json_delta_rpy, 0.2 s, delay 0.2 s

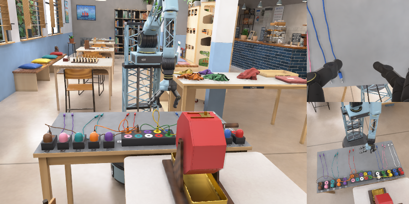R 564 13 110, 2 3 -100, -32 -95 -4, 75, tips 0 -50 176, 30 123 158, 0 48 178, -30 125 157. Base. Camera 1984 -549 614, -91 29 -31, 30 95 4

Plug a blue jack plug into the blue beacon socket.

{"arm": {"position": {"x": -23.8, "y": 27.8, "z": -13.7}, "rotation": {"roll": -2.0, "pitch": 3.7, "yaw": 4.5}}}
